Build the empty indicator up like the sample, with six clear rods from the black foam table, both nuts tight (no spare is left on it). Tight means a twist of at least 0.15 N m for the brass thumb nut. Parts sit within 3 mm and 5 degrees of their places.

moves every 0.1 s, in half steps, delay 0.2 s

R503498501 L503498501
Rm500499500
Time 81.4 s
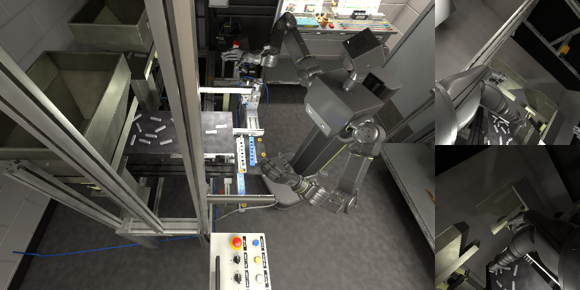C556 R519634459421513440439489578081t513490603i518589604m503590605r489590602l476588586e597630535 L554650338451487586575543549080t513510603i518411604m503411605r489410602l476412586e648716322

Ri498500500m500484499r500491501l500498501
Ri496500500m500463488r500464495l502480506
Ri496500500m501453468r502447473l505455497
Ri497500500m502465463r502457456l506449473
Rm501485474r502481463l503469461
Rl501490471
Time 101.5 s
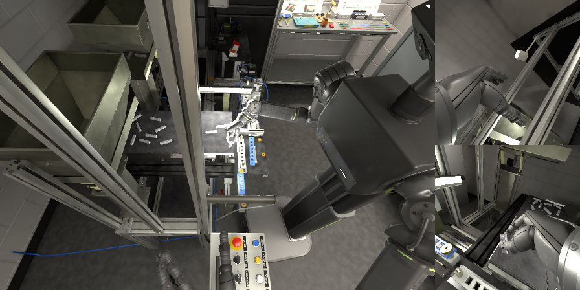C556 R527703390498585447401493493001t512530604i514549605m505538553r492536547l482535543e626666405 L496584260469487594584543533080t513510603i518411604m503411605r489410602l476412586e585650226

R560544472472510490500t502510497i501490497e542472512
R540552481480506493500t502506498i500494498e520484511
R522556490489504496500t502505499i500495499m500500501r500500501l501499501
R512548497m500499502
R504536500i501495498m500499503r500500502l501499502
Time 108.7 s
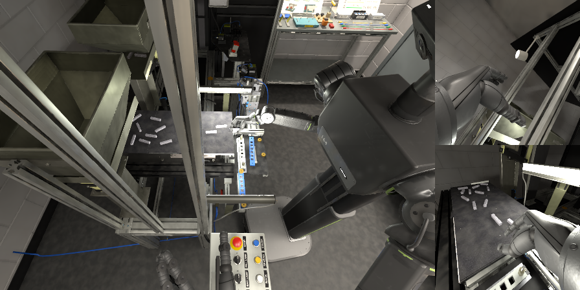C556 R527708417449579466445501584011t513523604i513557606m505536562r492534555l482532550e633667385 L496584260469487594584543533080t513510603i518411604m503411605r489410602l476412586e585650226

R480512554504548494500e436528458
R481512547502544495500e441524469
R483512542503538497500e448518481
R485512537503532497500e456514489
R489514531503526497500e463510494
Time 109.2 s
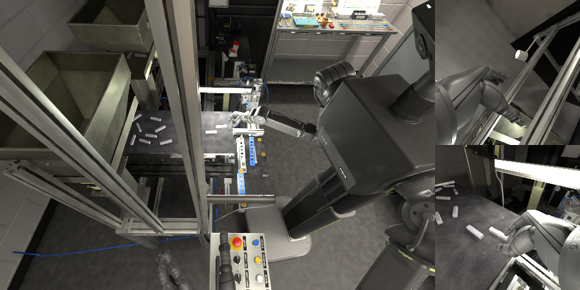C556 R523710427444581483472501596011t513523604i513557606m505536562r492534555l482532550e621672378 L496584260469487594584543533080t513510603i518411604m503411605r489410602l476412586e585650226

R492514523501518497500e471508499
R495516513e485504506
R499514507e495502509
R501510502502502499500e499500507
hold
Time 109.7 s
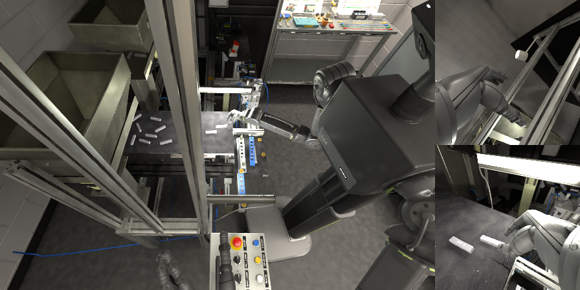C556 R521713432443582492486500599011t513523604i513557606m505536562r492534555l482532550e617674379 L496584260469487594584543533080t513510603i518411604m503411605r489410602l476412586e585650226

hold
R503500501500500500500
hold
hold
R496506502
R492514501e495502513
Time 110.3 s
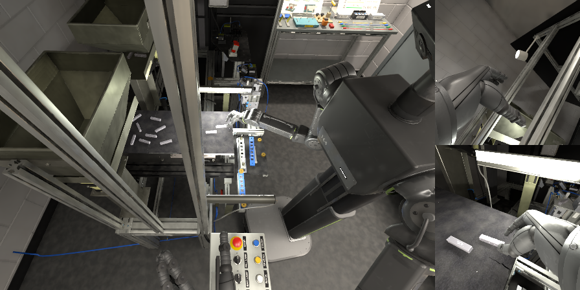C556 R521714432443582493486500599011t513523604i513557606m505536562r492534555l482532550e617674379 L496584260469487594584543533080t513510603i518411604m503411605r489410602l476412586e585650226

R488524503e493502525
R488530503498500501500e497500534
R492528501e500500530
R496522502t500503500i500495500e502498525
R501514502t500505500i501493500e503498523
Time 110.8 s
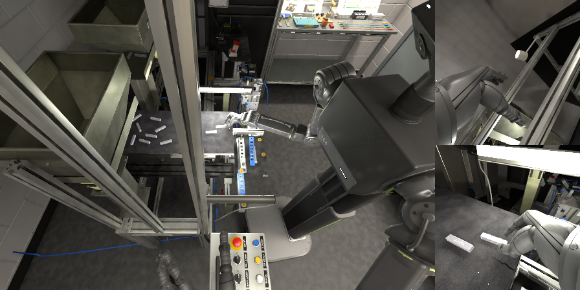C556 R518719433443582492486500599011t513523604i513557606m505536562r492534555l482532550e616674383 L496584260469487594584543533080t513510603i518411604m503411605r489410602l476412586e585650226

R503508501i501493500e504496520
Rt500504500i501493500e504498514
Rt500504500i501493500
Rt500501500i500496499
Rt500506498i501493497m500500499r500500499l500500499
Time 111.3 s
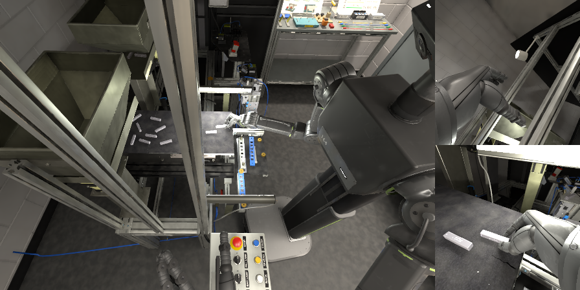C556 R519720433443582492486500599003t513527605i514549607m505537563r492534555l482532550e617673387 L496584260469487594584543533080t513510603i518411604m503411605r489410602l476412586e585650226

Rt501510496i502489495m500500497r500500497l500500498
Rt501514495i502489495l501500498
R502494499t500512496i501491495m500500497l501500498
R503482501t500507498i500494497m500500497r500500498l501500498e506496513
R501474497500496500500t501505499i501495498r500500498l500500498e516492532
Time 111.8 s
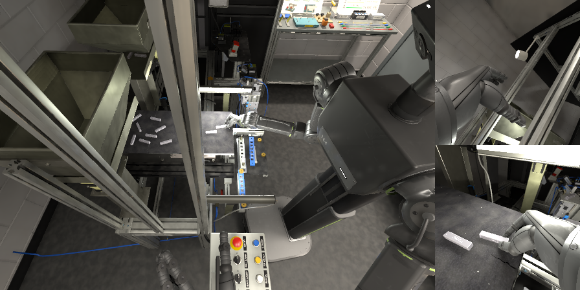C556 R519720433443582492486500599001t513528604i513548606m506537559r492534553l483533548e617673387 L496584260469487594584543533080t513510603i518411604m503411605r489410602l476412586e585650226

R499468494500488500500m500500497r500500498e525484559
R499472487500476500500l500501499e534474583
R498478481500466500500r499501499e535466596
R499486477500458500500t501506498i501493498
R498490475498452501500t501508498i501492498r500501499l500501499
